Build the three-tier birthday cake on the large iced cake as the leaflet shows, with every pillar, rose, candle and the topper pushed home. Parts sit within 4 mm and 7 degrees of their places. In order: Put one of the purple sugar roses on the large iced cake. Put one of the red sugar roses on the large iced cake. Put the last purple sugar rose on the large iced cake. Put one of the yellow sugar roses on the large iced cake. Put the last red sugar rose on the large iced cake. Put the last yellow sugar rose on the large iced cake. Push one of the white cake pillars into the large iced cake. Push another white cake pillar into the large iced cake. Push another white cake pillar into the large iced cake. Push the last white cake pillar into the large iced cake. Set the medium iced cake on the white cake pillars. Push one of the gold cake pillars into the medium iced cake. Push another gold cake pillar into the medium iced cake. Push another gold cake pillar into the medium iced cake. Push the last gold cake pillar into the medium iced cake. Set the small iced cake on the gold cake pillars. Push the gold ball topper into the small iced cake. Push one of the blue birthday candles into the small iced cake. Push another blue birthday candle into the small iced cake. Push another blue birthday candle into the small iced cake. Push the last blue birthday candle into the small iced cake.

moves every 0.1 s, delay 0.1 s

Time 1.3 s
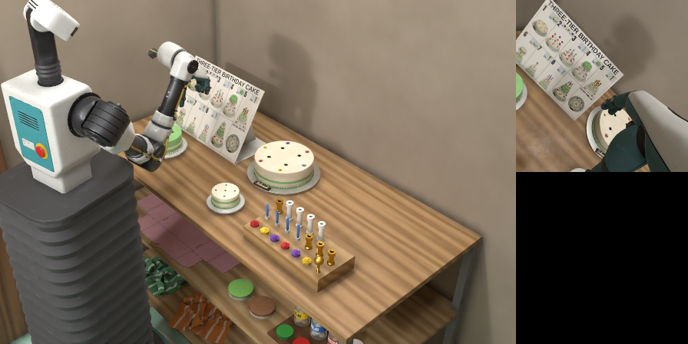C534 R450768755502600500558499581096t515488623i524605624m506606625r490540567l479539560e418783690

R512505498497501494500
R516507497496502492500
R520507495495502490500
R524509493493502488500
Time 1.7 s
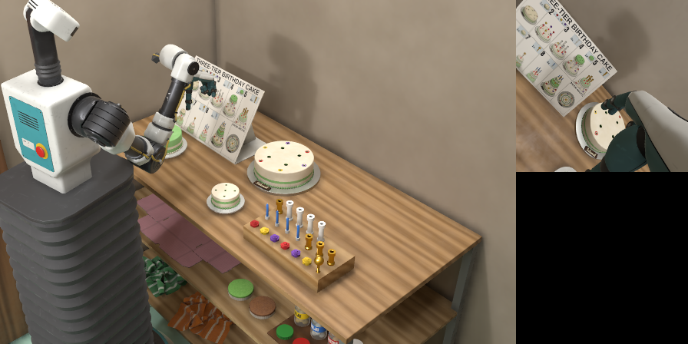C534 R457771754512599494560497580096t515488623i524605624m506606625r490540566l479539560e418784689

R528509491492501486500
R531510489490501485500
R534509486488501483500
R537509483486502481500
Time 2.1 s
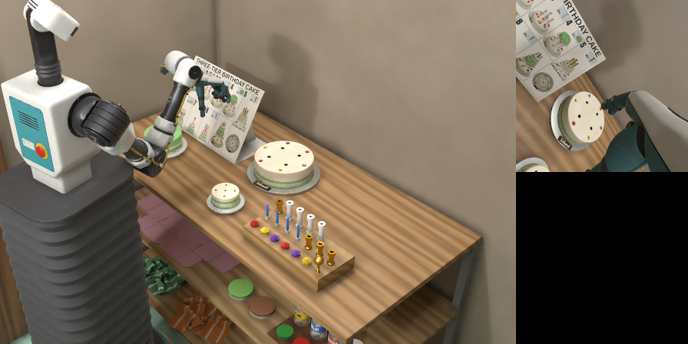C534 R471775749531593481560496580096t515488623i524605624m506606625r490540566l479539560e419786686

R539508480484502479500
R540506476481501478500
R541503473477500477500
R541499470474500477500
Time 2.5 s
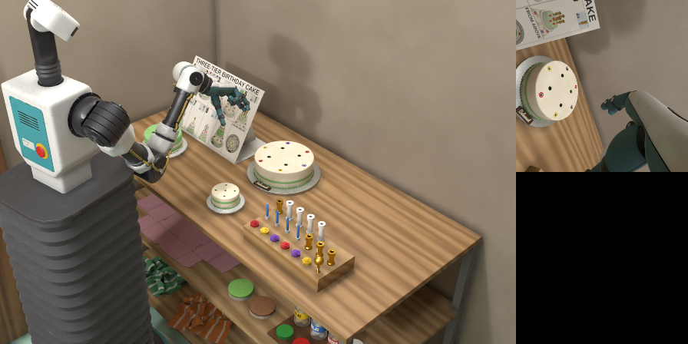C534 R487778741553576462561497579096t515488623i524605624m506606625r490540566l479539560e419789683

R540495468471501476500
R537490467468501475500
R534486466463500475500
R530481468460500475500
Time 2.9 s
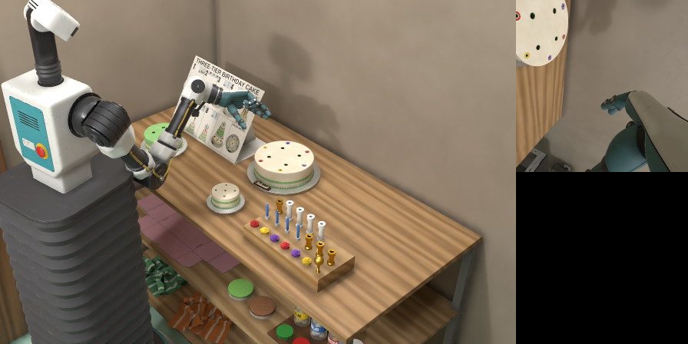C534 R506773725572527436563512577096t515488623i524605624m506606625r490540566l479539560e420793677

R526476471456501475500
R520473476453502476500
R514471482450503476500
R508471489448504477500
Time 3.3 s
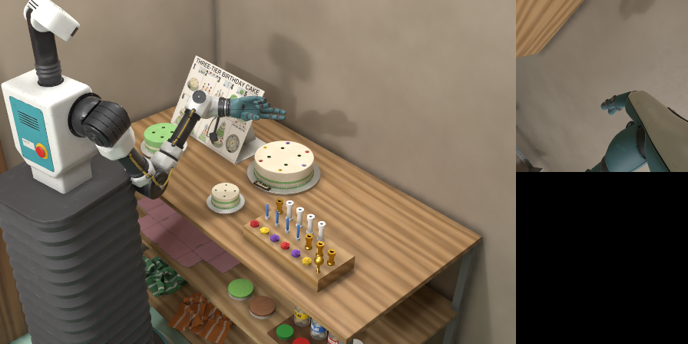C534 R514762716571468437571531563096t515488623i524605624m506606625r490540566l479539560e421796672

R503472497446506477500
R497475506444507476500
R493481516441507476500
R489490524439508476500
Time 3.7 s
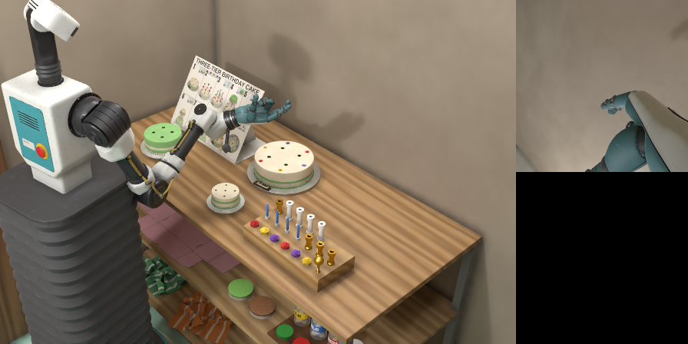C534 R515750718546414479587540528096t515488623i524605624m506606625r490540566l479539560e421799665

R486498531438508474500
R485509536438506473500
R485521537439504473500
R487529532444502475500
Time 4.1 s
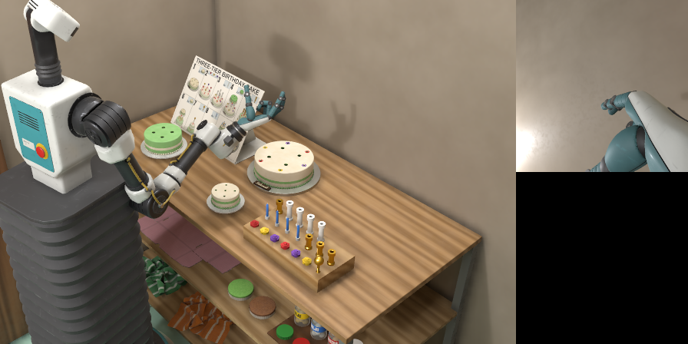C534 R509752734514417554599512494096t515488623i524605624m506606625r490540566l479539560e423802656

R489534526449500477500
R492536519453497481500
R495537512457496485500
R498536505461495488500
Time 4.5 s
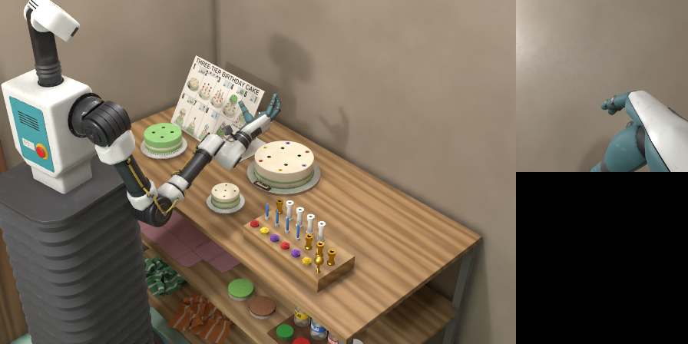C534 R504768745494470595597477499096t515488623i524605624m506606625r490540566l479539560e426803646

R500534499464495491500
R501532493466495493500
R502530487468496495500
R503527482469497496500
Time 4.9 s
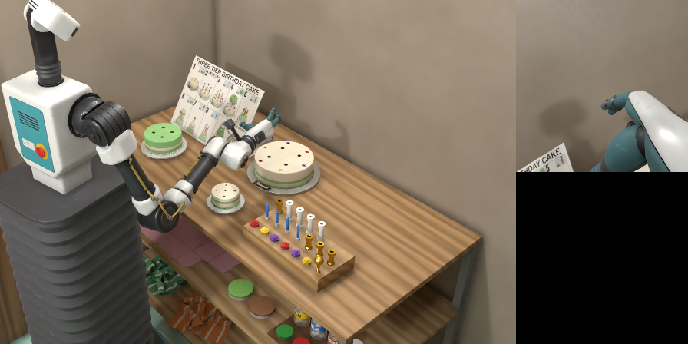C534 R505786743486525596593470521096t515488623i524605624m506606625r490540566l479539560e434802636

R504525478470498497500
R505524474472500498500
R506522471473501498500
R506519468473501498500
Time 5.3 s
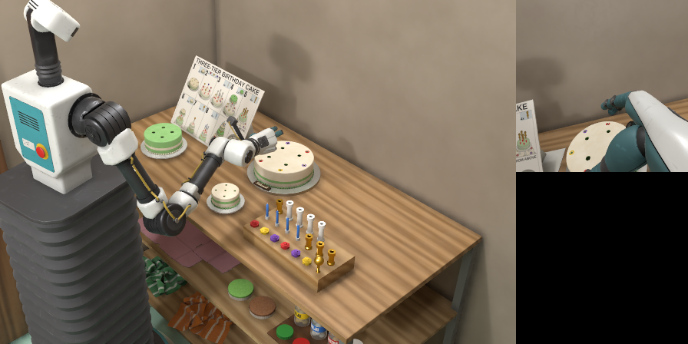C534 R507798732488561578592477533096t515488623i524605624m506606625r490540566l479539560e439799629

R507515467474502498500
R507513465475503499500
R506510464477504499500
R506507464478504499500
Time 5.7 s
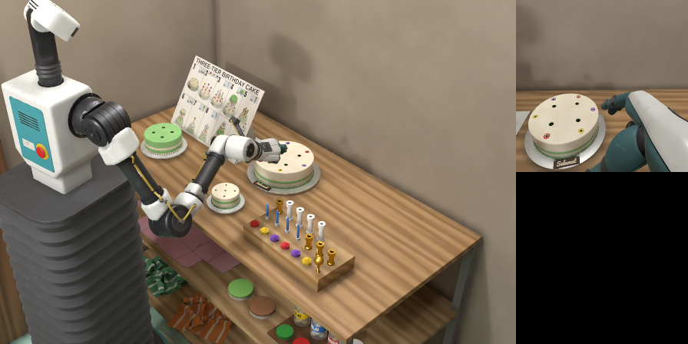C534 R511805717492584553593487535096t515488623i524605624m506606625r490540566l479539560e444796624

R505505465480504499500
R505502466481504499500
R504500467483505499500
R503498469484505499500
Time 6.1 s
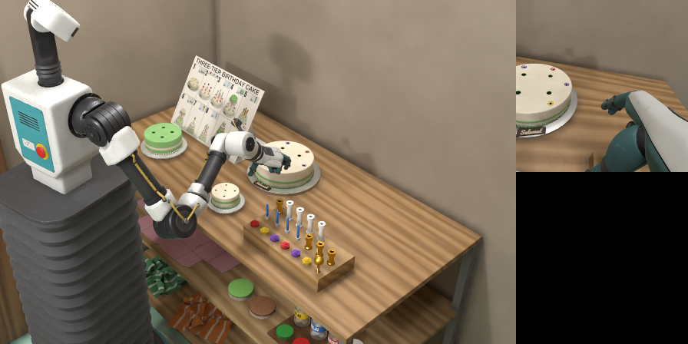C534 R514807702496595530595494532096t515488623i524605624m506606625r490540566l479539560e448793619

R502498471485505499500
R502497474487504499500
R501496477488504499500
R501495480490504499500
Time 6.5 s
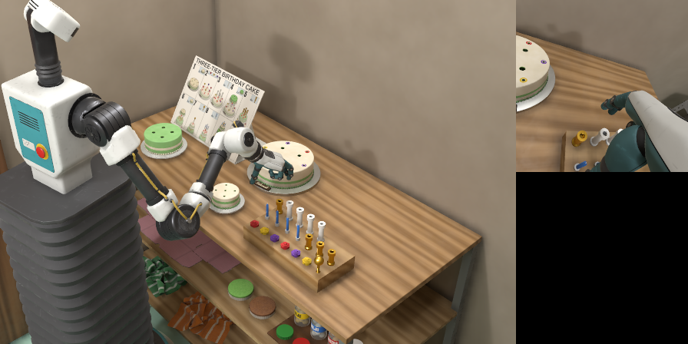C534 R515807691498599514596498527096t515488623i524605624m506606625r490540566l479539560e450792616

R500495483492503499500
R500496486493503500500
R500496489494502500500
R500496492496502500500
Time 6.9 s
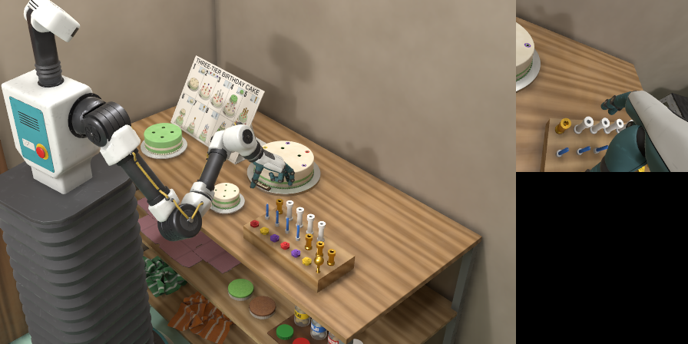C534 R516806684500600503597500523096t515488623i524605624m506606625r490540566l479539560e451790614

R499497495
hold
R499498501499500500500
hold
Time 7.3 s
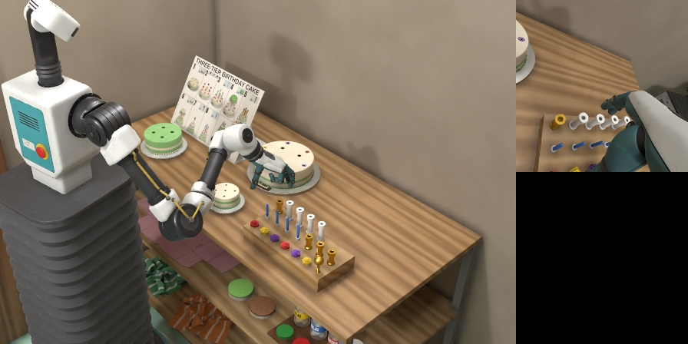C534 R516805682500600501598500522096t515488623i524605624m506606625r490540566l479539560e452789613

hold
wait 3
R498498501
hold
R498498501
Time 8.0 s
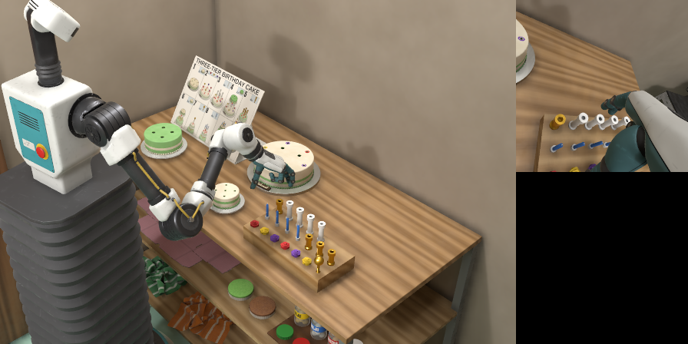C534 R516805682500600500598500522096t515488623i524605624m506606625r490540566l479539560e452790615

hold
hold
R500497493t500502501i500497501m500498500
R502497485t500512501i500485501m500488500
R503504476500500499500t500511501m500488500
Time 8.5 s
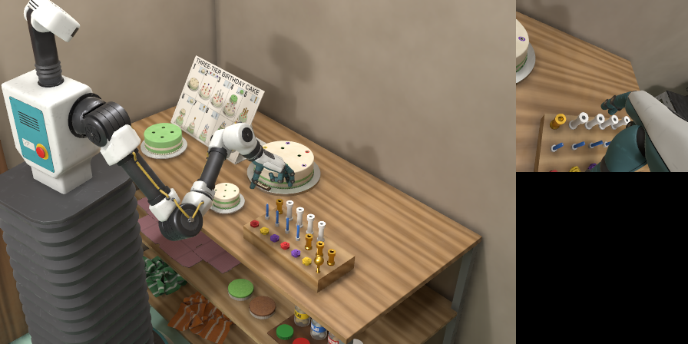C534 R516805680500600500598500522096t515489624i524603625m506605625r490540566l479539560e454786609

R503514471t500513501i500489500m500488500
R503522470t500512500i500490500m500488500
R503524472t500512500i500496500m500488500
R503524477t500504500i500497500m500495500
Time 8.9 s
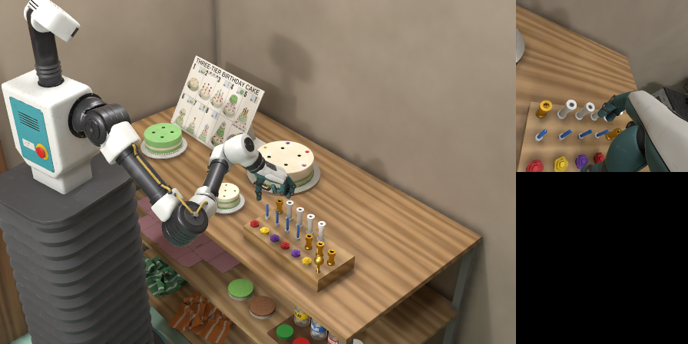C534 R518811669500600500598500522065t515507625i524585626m506587625r490540566l479539560e460766588

R502522483t500503500i500497500m500497500
R501520489t500506500i500496500m500497500r500500499l500500499
R501516493t500502500i500498500m500498500r499500500l501500500
R500510497t500507499i500496499m500495499r500500499l500500499
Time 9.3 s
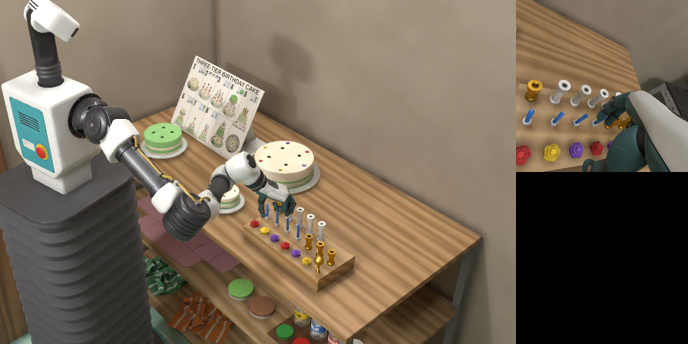C534 R519820662500600500598500522054t515513625i524582626m506582625r490540566l479539559e459761583

Rt500498500i500500499m500501500r500500501l500500501
Ri500501500m500501500
hold
Rt500499500
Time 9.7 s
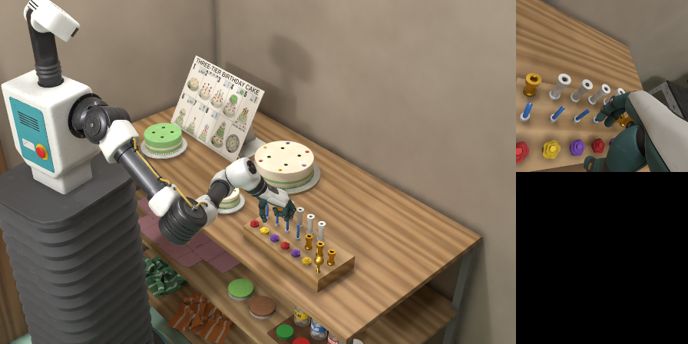C534 R519822661500600500598500522054t515512625i524582625m506581625r490540567l478539560e458763583

Rr500500499l500500499
hold
hold
R500498501
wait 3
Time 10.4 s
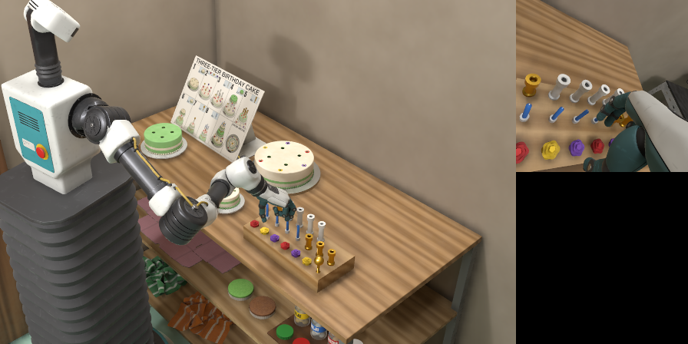C534 R519822661500600500598500522055t515512625i524582625m506581625r490540566l478539559e459763583

R500513501t500505500i500495500m500495500
R499526501
R498533501i500495500m500495500
R499529501t500504500i500495500m500495500
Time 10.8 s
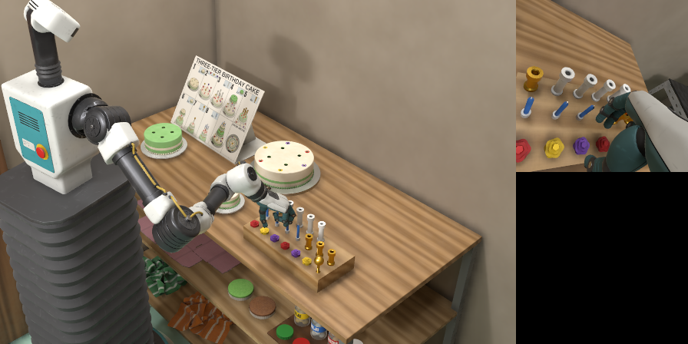C534 R519829661500600500598500522046t515516625i524577625m506577625r490540566l478539559e453772586

R499525501t500504500i500495500m500495500
R499521501t500504500i500495500m500495500
R500516501t500504500i500495500m500495500
R500511501t500505500i500495500m500495500
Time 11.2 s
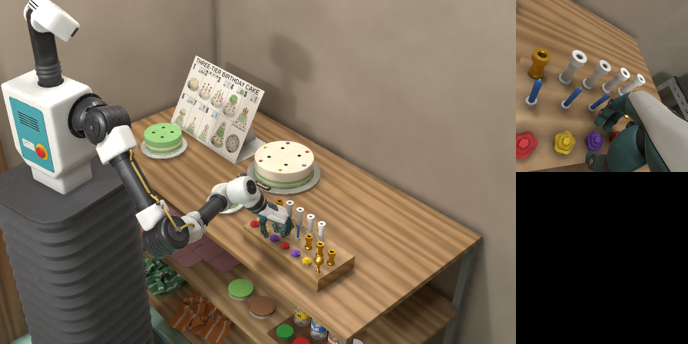C534 R519840661500600500598500522034t515521625i524570625m506570625r490540566l478539559e444784592

R499505501t500505500i500495500m500495500
Rt500505500i500495500m500495500
Rt500505500i500495500m500495500
Rt500506500i500495500m500495500
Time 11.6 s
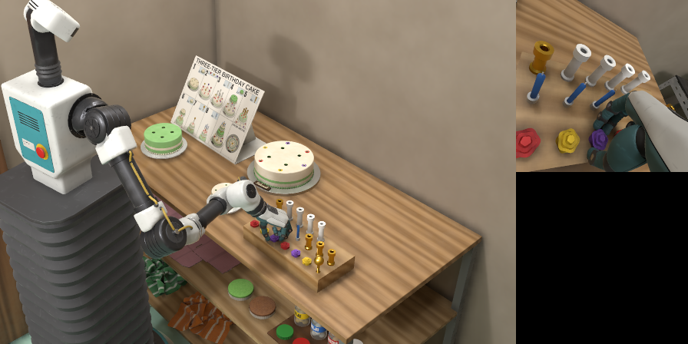C534 R519841661500600500598500522024t515526625i524565626m506565625r490540566l478539559e443786593

Rt499500500i500494500m501500500
Rt500505498i500498499m500498498
Rt500510497i499497498m500496498r500501498l501500498
R500495500t501509498i499499499r500500497
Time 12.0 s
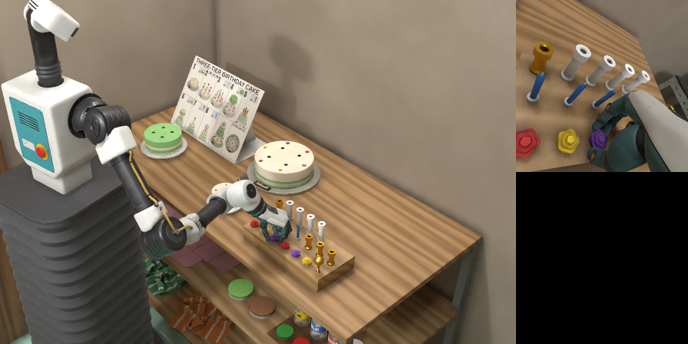C534 R519841661500600500598500522022t515527624i524563625m506564625r490540565l478539559e443785593

R500487501i499498499r500500497l501500497
R500477501t501507499r500500497
R501468501i500497499r500500497l500500498
R507462503
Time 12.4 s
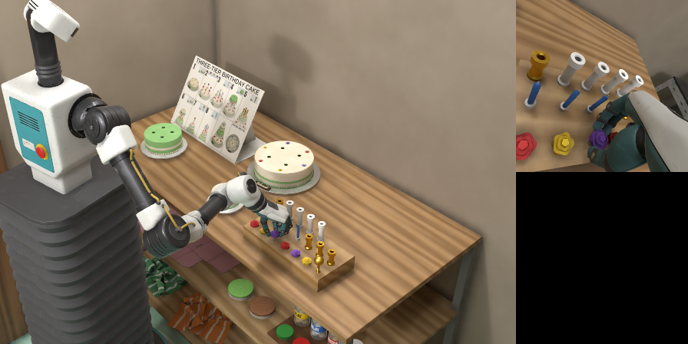C534 R519834661500600500598500522022t516527625i524563625m506564625r490540561l479539556e448779589

R517457506r500501498l500501498
R528459510500499500500
R537463513
R544472515500499500500
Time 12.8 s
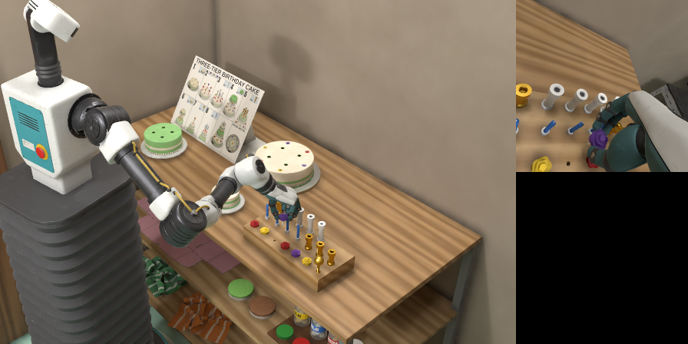C534 R529818664500600500597499523022t516527625i524563625m506564625r490541559l479540554e460769591

R548479515
R549487516r499501499
R550493517500499499500t500508498i499496499m500495498l500501499
R548500516t500509498r500501498
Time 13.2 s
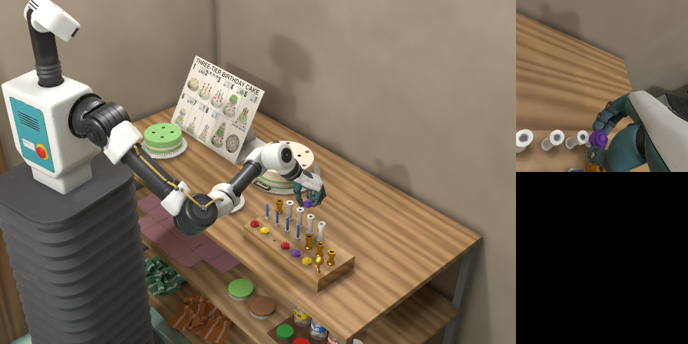C534 R549812671500600501597500523022t516527625i524563625m506564625r490542559l478541553e465777612

R544507515500499499500r500501498l500501498
R536513512499499499500r500501498
R527518509499499499500
R517520506
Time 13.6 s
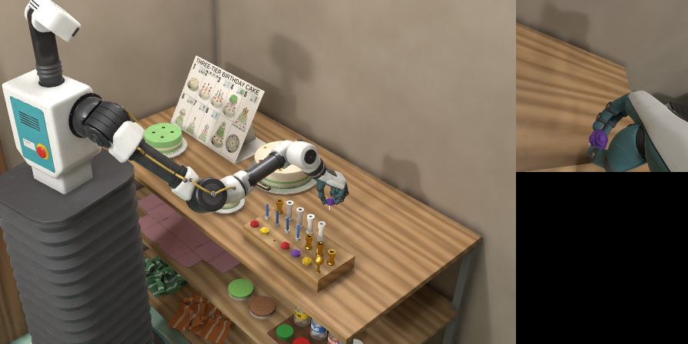C534 R565817676499600500597500525021t516527625i524563625m507564625r490543557l478542552e469776633

R508518503
R502513501
R499506500
hold
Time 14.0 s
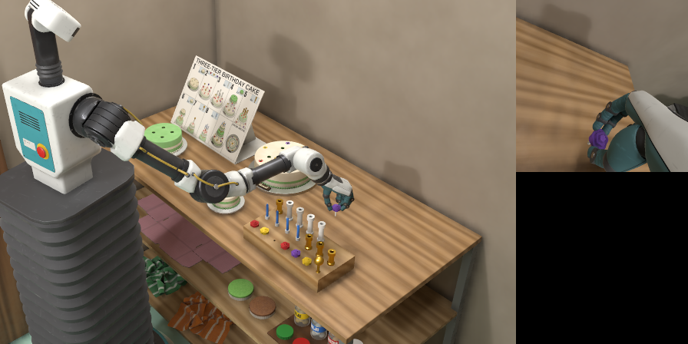C534 R568823677500600500597500525021t516527625i524563625m507564625r490543557l478542552e469776639

hold
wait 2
R498498498
R497497498
hold
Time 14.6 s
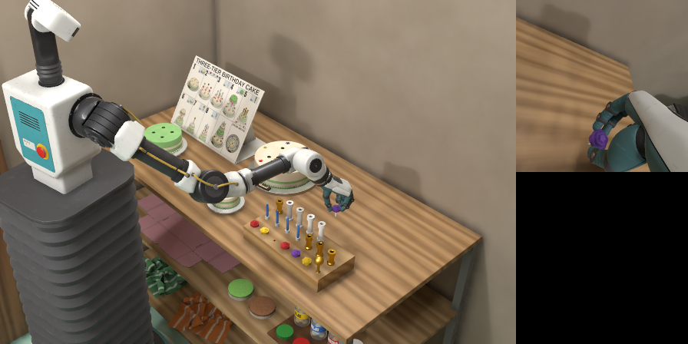C534 R567823677500600500597500525021t516527625i524563625m507564625r490543557l478542552e469776638

hold
hold
hold
B500499507
B501497518
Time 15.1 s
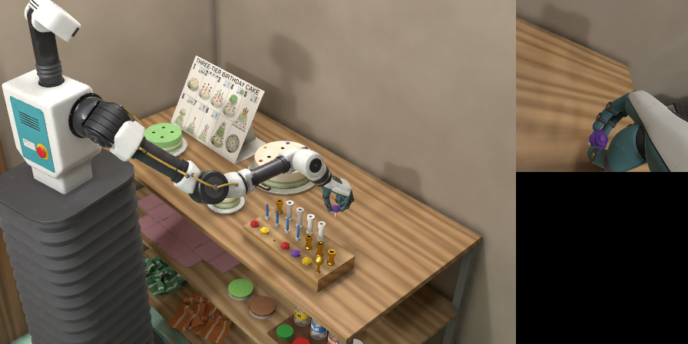C534 R567823678500600500597500525021t516527625i524563625m507564625r490543557l478542552e469776638

B502494531
B502491543
B502489554
B503488564
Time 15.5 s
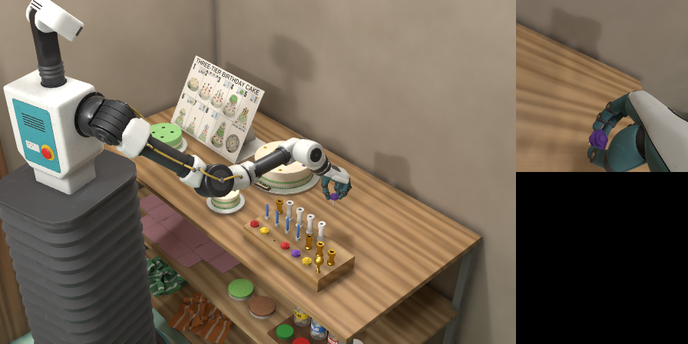C534 R567823700500600500593499537021t516527625i524563625m507564625r490543557l478542552e474776649

B504487571
B504486575
B504485578
B505485579
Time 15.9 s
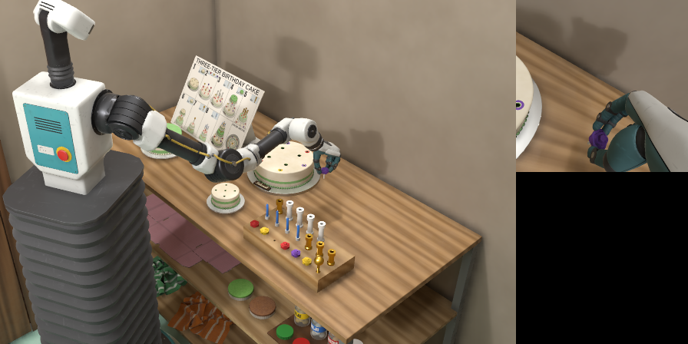C534 R559823740500600500583500556021t516527625i524563625m507564625r490543557l478542552e479776671

R499498499t501510497r500501499l500500499 B505486577
B504487572
B503488565
B503489557
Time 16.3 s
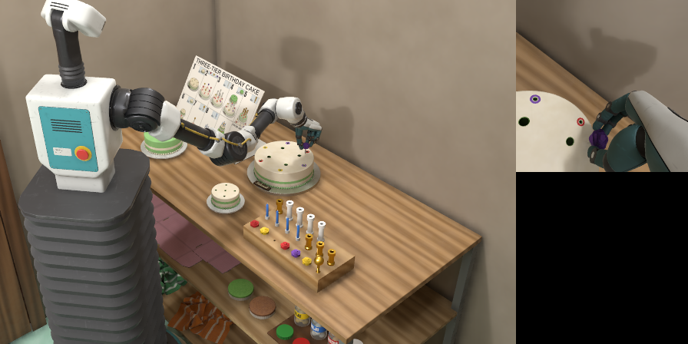C534 R543823777500600500569500572021t516528624i524563625m507564625r490543556l478542551e480776693

B502491547
B502493536
B501496523
hold
